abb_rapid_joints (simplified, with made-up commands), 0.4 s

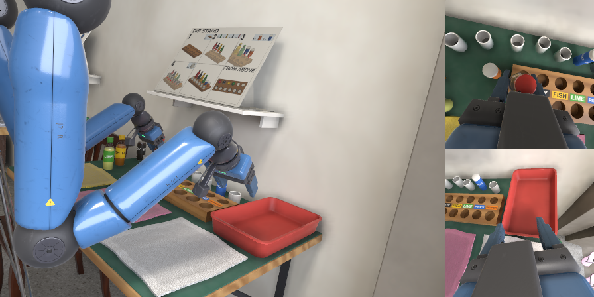R joints 20 -7 139 26 -88 -25, 484 -256 159, 74 20 -64, 26 -97 0, 70. L joints 1 13 111 1 -86 -1, 618 224 109, 62 0 -79, 0 -100 0, 43. Torso joints 637. Base. Camera -108 -700 384, 74 64 -19, 67 -73 15
T_ROB_R: MoveAbsJ [19.6,-6.7,139.1,25.8,-88.3,-24.8], v10, fine, tool0;
T_ROB_R: g_MoveTo 69.9;
T_ROB_L: MoveAbsJ [1.1,13.0,111.3,0.7,-86.4,-0.8], v10, fine, tool0;
T_ROB_L: g_MoveTo 42.5;
Set_torso [637.0];
Set_base [0.0,0.0,0.0];

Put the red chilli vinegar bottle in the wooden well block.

T_ROB_L: MoveAbsJ [-1.3,15.0,106.8,-0.7,-83.6,1.2], v80, fine, tool0;
T_ROB_L: g_MoveTo 38.2;
Set_base [0.1,0.0,0.0];
